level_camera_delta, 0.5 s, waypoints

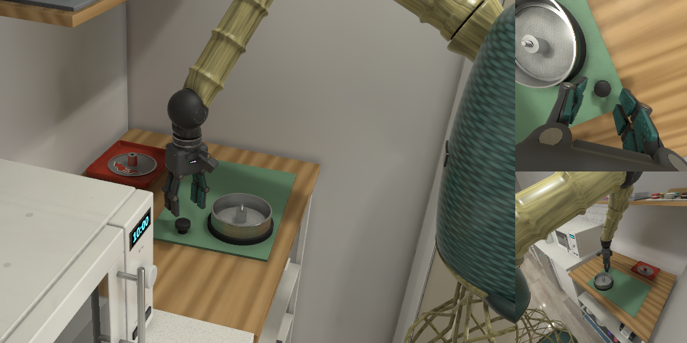R -102 768 1219, 0 100 0, -81 0 -59, 56. Base. Camera 860, 4 48 87, 100 -8 0

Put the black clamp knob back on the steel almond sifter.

R497514499500500501500 B500500500
